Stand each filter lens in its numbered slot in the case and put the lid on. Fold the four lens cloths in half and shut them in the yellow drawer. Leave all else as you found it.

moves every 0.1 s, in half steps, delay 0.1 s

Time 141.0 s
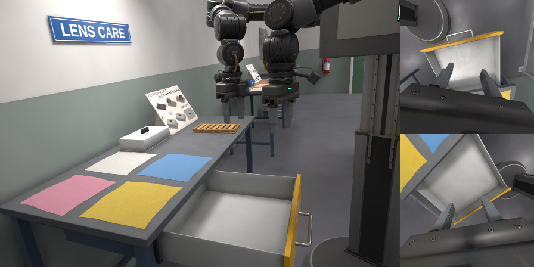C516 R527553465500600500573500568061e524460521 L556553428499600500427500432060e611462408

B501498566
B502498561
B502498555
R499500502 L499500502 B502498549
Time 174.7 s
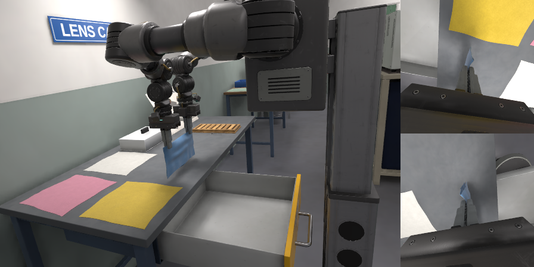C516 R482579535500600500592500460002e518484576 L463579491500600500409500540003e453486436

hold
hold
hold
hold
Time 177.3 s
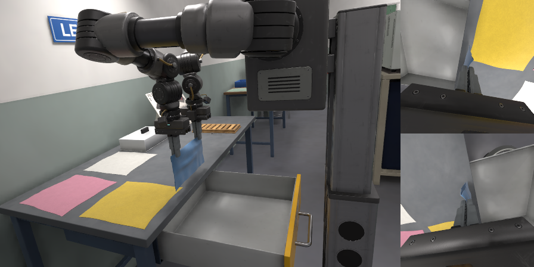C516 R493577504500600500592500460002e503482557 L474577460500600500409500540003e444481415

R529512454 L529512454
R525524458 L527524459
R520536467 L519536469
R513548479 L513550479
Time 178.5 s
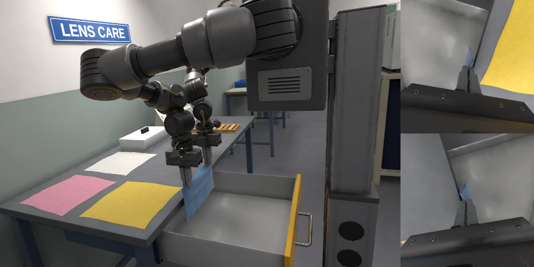C516 R500601492500600500592500460002e498504545 L481602449500600499408500540003e444504410

R497546501 L499546502
R499538502 L499538502500500500500
R499532502 L500532500
R500524500 L500524500
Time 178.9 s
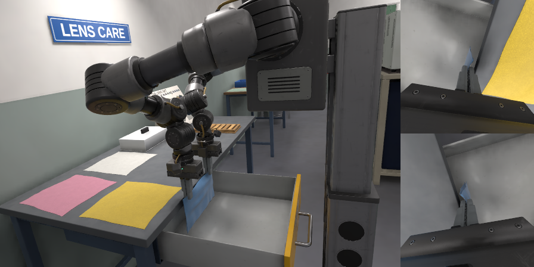C516 R499611492500600500592500460002e500513546 L480611449500600499408500540003e445512410

R498516499 L500518500
R500510500
hold
hold
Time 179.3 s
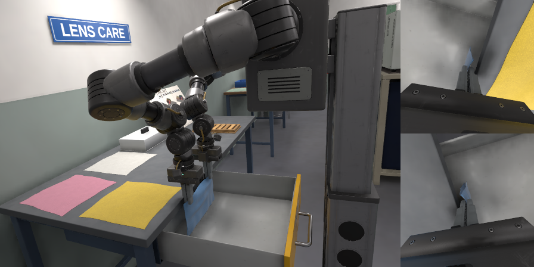C516 R499615492500600500592500460002e501516545 L481615449500600499408500540003e446515409

hold
hold
R503504497 L501506498
R508512497 L505512498
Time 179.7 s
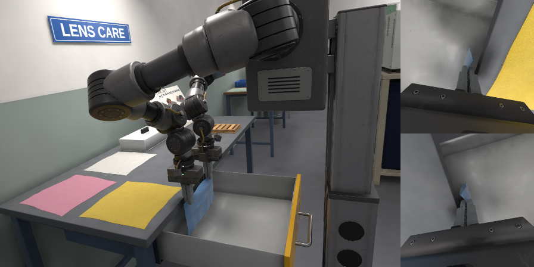C516 R499615492500600500592500460002e501516545 L481615449500600499408500540003e446515409

R513520494 L510520496502500501500
R516522493 L516522493
R519522490 L519522490
R522520489 L523520490
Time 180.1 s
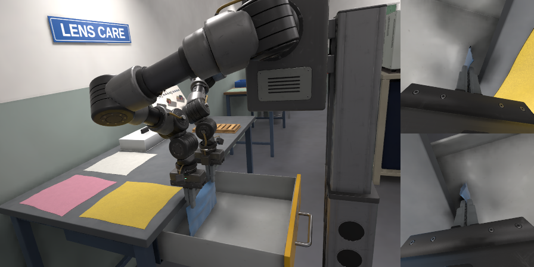C516 R502619491500600500592500460002e502519544 L483619448500600500408500540003e447518409

R523518490 L523518490
R525518491 L525520491
R525518491 L523518490
R524518488 L523518490
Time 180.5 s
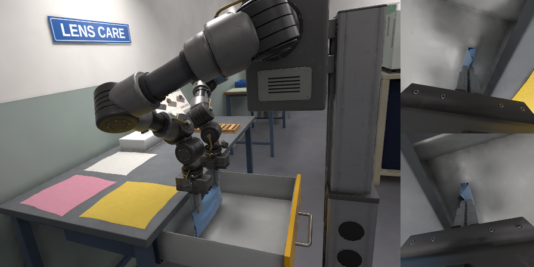C516 R506623489500600500592500460002e503523543 L487623446500600500408500540003e449523409

R524520488 L523518490
R522520489 L523520490
R523520492 L523522490e507518503
R523520492 L522522489
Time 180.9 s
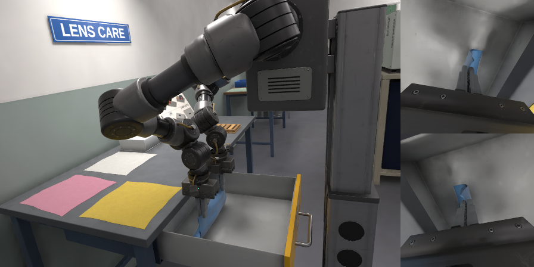C516 R511627487500600500592500460002e504528541 L492627444500600500408500540003e450527409

R523522490 L521520491
R522522489e503518486 L522520489
R521520491 L523522490
R521520491 L521522491
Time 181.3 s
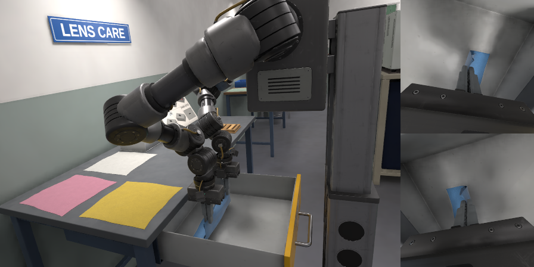C516 R515631485500600500592500460002e505532539 L496631442500600500408500540003e452531409

R523522492 L521520491
R523522490 L523520492
R521520491 L523520492
R522522489 L523522490e516530487
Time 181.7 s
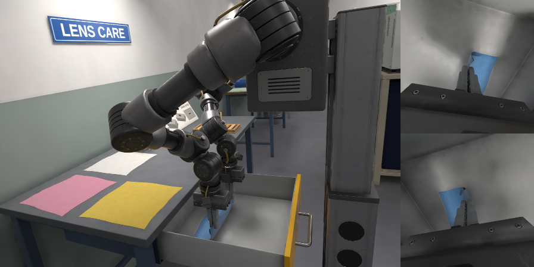C516 R519635483500600500592500460002e507536537 L500635440500600500408500540003e455535409

R521522491 L522522489e518536477
R523522490e519530495 L522522489e517534479
R521520491e528538500 L522522489
R523520492e526536500 L521520491
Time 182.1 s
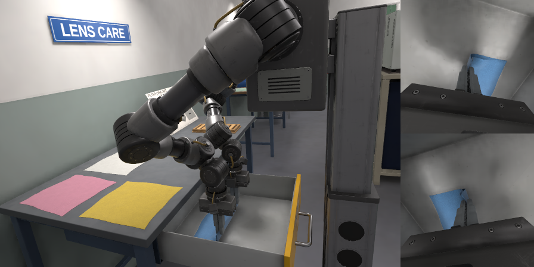C516 R524639481500600500592500460002e509541536 L505639438500600500408500540003e458542406

R520520493e517526494 L521520491
R518518492e512518492 L517518494
R514514493 L514514493
R509510495 L510510496
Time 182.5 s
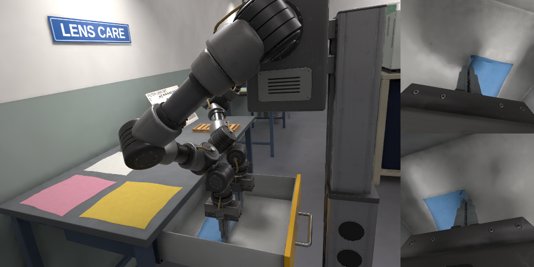C516 R527643480500600500592500460002e514546535 L508643437500600500408500540003e461546405

R505506498
hold
hold
hold
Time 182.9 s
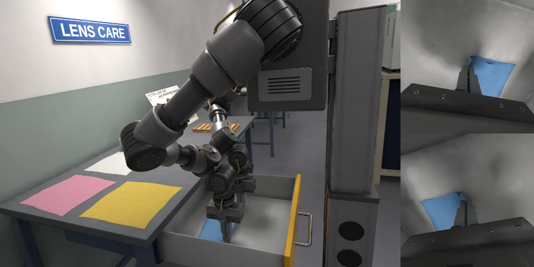C516 R528644479500600500592500460003e514547535 L509644436500600500408500540003e462547405

R505500498 L503500497
R510500496 L509500495
R513500494 L513500494
R510500496 L513500494
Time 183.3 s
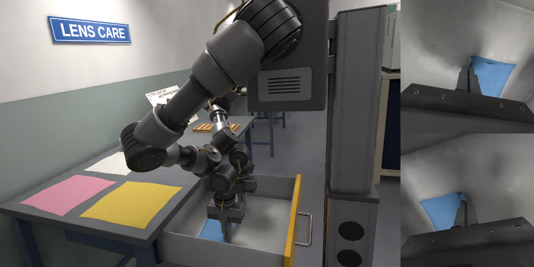C516 R530644479500600500592500460003e515548534 L510644436500600500408499540003e462547405

hold
R503502499
hold
hold
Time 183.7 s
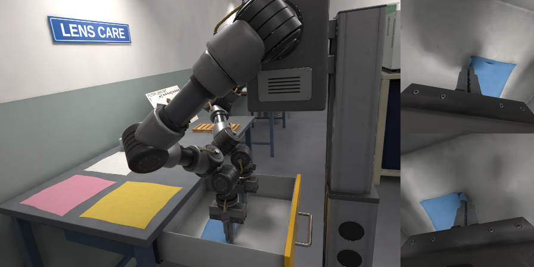C516 R531644478500600500592500460003e515549534 L512644435500600500408500540003e463548405

hold
R502500501500500500533 L500500500500500500533
R503500499 L503500499
hold
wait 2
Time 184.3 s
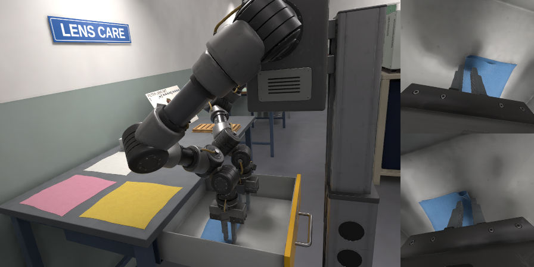C516 R531644478500600500592500460027e515549534 L512644435500600500408500540024e463548405

hold
hold
R503500499 L503500499
R505498498 L505498498
R508498497 L508498497
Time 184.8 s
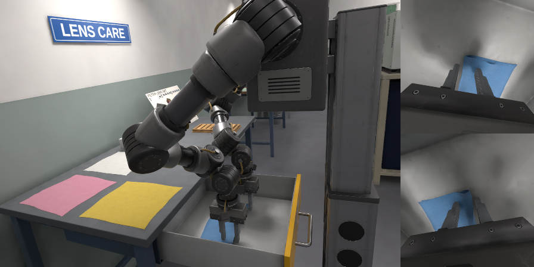C516 R531644478500600500592500460036e515549534 L512644435500600500408500540036e463548405

R510498496 L510498496
R513498494 L513498494
R516498493 L515496495
R518496492 L517496494
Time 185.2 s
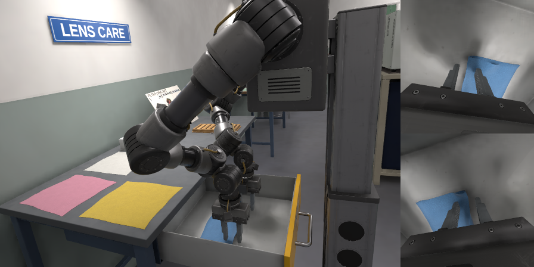C516 R533644477500600500592500460036e516550533 L514644434500600500408499540036e464549405

R518492492 L518492492
R516486493 L516486491
R513476494 L514476493
R510464496 L510466496
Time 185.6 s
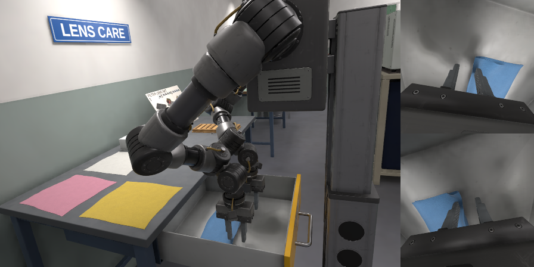C516 R537642476500600500592500460036e516551531 L517642433500600500408500540036e465550406

R505450498 L505452498
R498438499e463460481 L497438501e483466536
R490428503e440434472 L491428505e477452547
R483426506e430412465 L484424509e472432560
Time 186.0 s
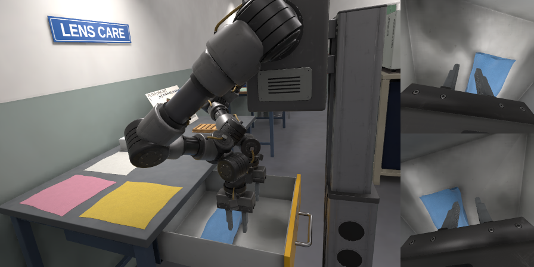C516 R537631475500600500592500460036e512547529 L518631433500600501408499540036e463547410

R481430510e437412470 L480430507e472426560
R481440510e457430485 L480440507e475428550
R486456507 L486458507e483446536
R494478504 L494478504
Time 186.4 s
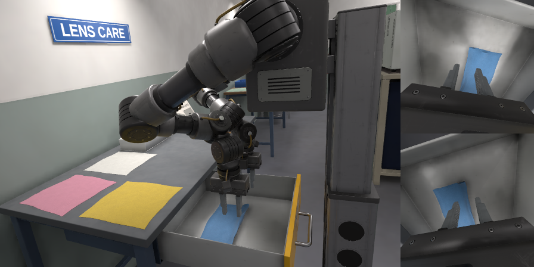C516 R533618477500600500592500460036e500531524 L514618434500600501408499540036e458533420

hold
R500500500
hold
R496498499 L497498501
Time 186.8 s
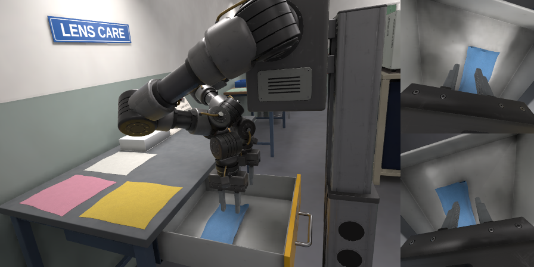C516 R533617477500600500592500460036e499528524 L514617434500600500408499540036e457530423

R485486500 L484486502
R467472502 L467470502
R447454504 L447454502
R431444505e470406511 L434444504
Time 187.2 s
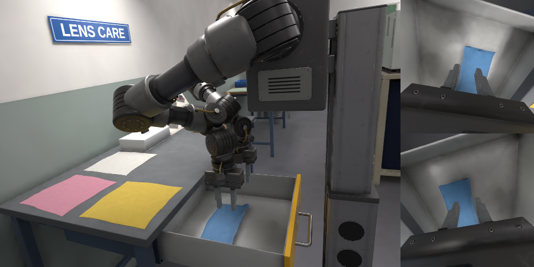C516 R529613478500600500592500460036e498525525 L510613434500600500408500540036e455526421

R423440504e470396511 L421440503
R415442502e481408516 L416444501
R412454499e491432522 L413454497
R408464498e496448516 L410464498
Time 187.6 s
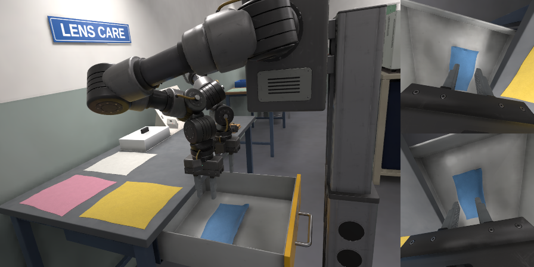C516 R513601478500600500592500460036e493508528 L494602435500600500408500540036e445511411

R405474494 L405474496
R402480493 L402482493
R400486492 L400486490
R400488490 L402488491e492464434
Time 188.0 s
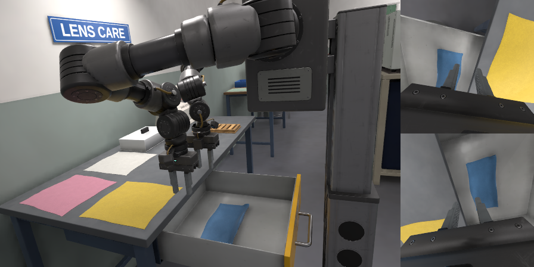C516 R494597477501600500592500460036e492499531 L476597434500600500408500540036e440501395

R400490490e495494481 L402490493500500500500
R403494493 L402492493
R402498497 L401496495
R400500496499498502500 L401500495
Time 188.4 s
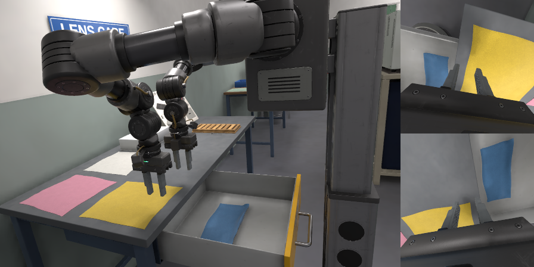C516 R475595476501600500592499460036e491497527 L456595432500600500408500540036e439495384

R400504496 L401504495500498500500
R402506497 L402506493
R408506498502500501500 L407506495
R419506498502498501500 L420506496e499498508
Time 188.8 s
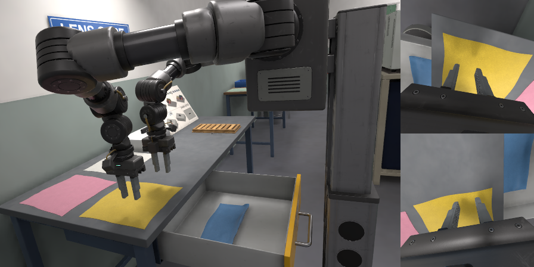C516 R455596475501600500592499461036e489497518 L437596431501600500408501539036e440494380

R434506497 L434506497e498496514
R451504500 L452504496
R474500500 L474500500
R491500501
